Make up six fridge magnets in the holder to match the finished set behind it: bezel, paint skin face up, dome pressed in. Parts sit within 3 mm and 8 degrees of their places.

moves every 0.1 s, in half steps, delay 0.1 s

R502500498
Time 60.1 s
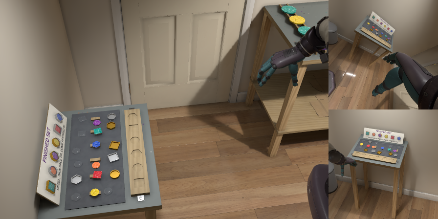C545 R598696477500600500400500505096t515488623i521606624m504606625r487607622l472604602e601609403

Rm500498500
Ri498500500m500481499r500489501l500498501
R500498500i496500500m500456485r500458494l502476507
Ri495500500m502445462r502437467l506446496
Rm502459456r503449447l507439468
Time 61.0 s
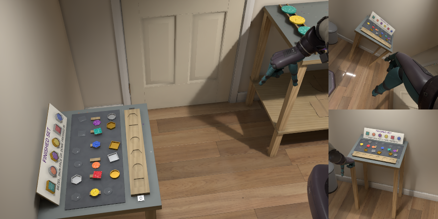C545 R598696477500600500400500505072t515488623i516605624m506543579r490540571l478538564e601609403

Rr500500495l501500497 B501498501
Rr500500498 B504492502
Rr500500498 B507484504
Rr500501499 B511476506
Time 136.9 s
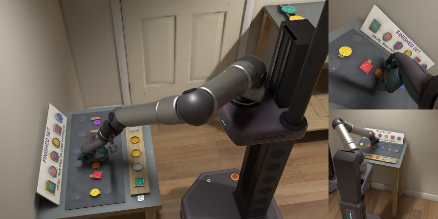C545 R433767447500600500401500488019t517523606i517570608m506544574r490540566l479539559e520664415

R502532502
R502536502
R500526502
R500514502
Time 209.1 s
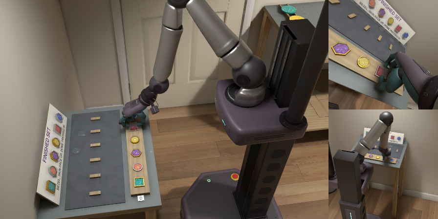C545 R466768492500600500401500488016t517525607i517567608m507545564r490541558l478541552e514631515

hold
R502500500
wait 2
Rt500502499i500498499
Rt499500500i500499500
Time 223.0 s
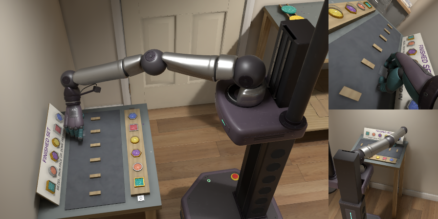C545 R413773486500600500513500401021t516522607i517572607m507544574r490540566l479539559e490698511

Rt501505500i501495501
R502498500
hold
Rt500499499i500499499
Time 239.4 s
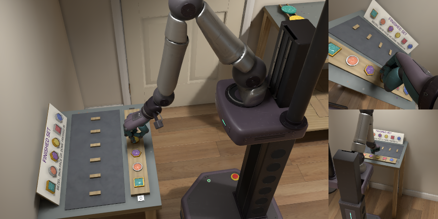C545 R470758468500600500400500490000t521544580i517551626m506544574r490540567l477538560e515621479

R498518535i500499500
R501520514i500499500
R501522504
R500524502
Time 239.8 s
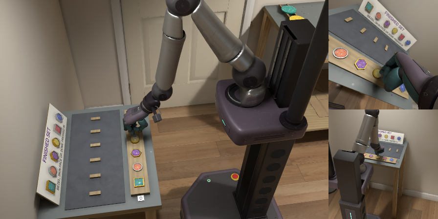C545 R469761476500600500400500490000t521544580i517548625m506544574r490540567l477538560e513623487

R504526501
R506532501i499503501
R510536500
R511536502
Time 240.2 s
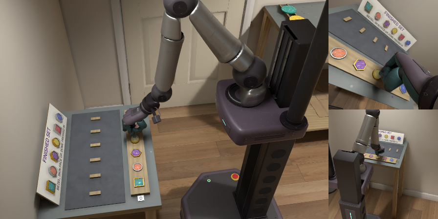C545 R468762476498600499401498490000t521544580i518543623m506544574r490540567l477538560e511625488

hold
Ri498511504
R516534501i498512504
Ri498513504
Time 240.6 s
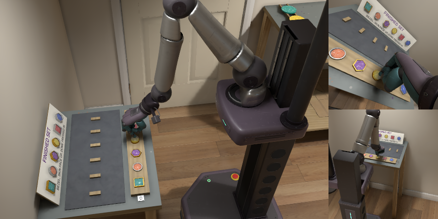C545 R467763476497600499401497490000t521543580i519540622m506544574r490540567l477538560e511625488

R516530501i498514505
R514516501i497515505
R511500502i497515505
R509488506i498513504
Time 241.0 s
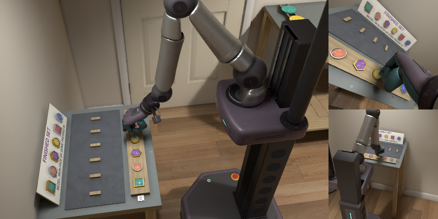C545 R468762476498600499400498490000t521543581i518543623m506544574r490540567l477538560e511625488

R503478516i498512503
R497476539
R495478562i501496499
R494492576i501494499
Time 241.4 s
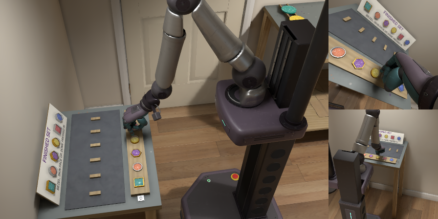C545 R469760478500600500400500490000t521544580i516555626m506544574r490540567l477538560e515622490

R492502577
R494514558
R498518535i500499500
R501522514i500499500
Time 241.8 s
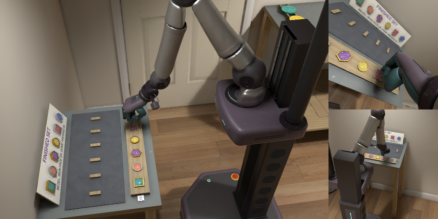C545 R467759491500600500400500490000t521544580i517548625m506544574r490540567l477538560e517623501

R503522504
R502522502
R504526499
R506532499i499503501
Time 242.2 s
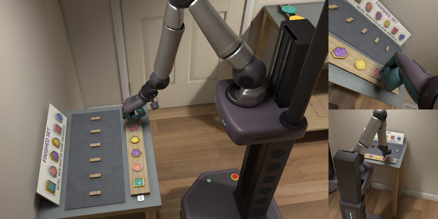C545 R466762493499600500400499490000t521544580i517546624m506544574r490540567l477538560e515625503

R508536501
Ri499505502
hold
R514534499i499507503
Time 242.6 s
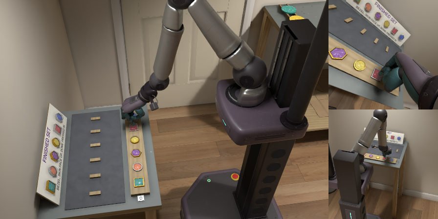C545 R465762493497600499401497490000t521544580i518541622m506544574r490540567l477538560e513626503

Ri499508503
Ri498509503
R516532499i498510504
R516516499i498511504
R514500499i498512504
R513488504i498514504
R505478513i498513503
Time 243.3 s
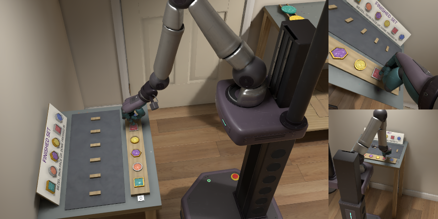C545 R466762493499600499400499490000t521544580i518545624m506544574r490540567l477538560e515625503

R497474537i499507502
R495478562i500498500
R494492578i501495499
R494504578
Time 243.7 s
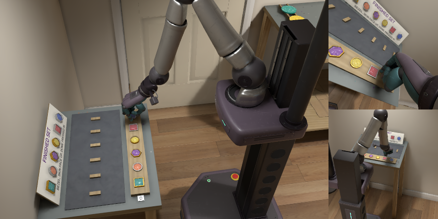C545 R466759497500600500400500490000t521544580i516554626m506544574r490540567l477538560e519623508

R496514558
R498518535i500499500
R501520514
R501520504
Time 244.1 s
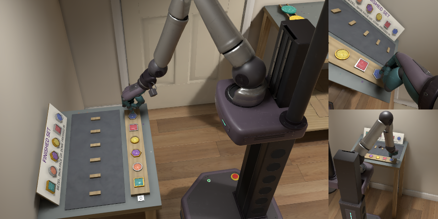C545 R465760509500600500400500490000t521544580i518547624m506544574r490540567l477538560e522626518

R502522500
R504526499
R506532501
R508536501
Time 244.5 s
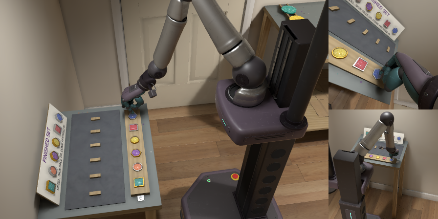C545 R464762510498600500400498490000t521544580i518544623m506544574r490540567l477538560e520628519

R512536500
hold
hold
Ri498509503
Ri498510504
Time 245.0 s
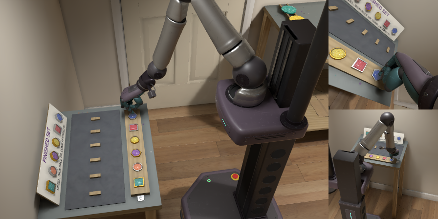C545 R463763510497600500401497490000t521544580i519540622m506544574r490540567l477538560e519629519

Ri498512504
Ri497513505
R516532499i497514505
R516514499i497514505
R516490499i497515505
R523476502501496496500i497515504
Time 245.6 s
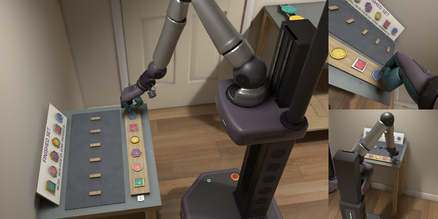C545 R463762510498600499400498490000t521544580i518543623m506544574r490540567l477538560e520628519

R527466505502490500500i498513503
R542456508500484500500i499500500
R557448510500480500500i501495499
R565446512500476500500i501494498
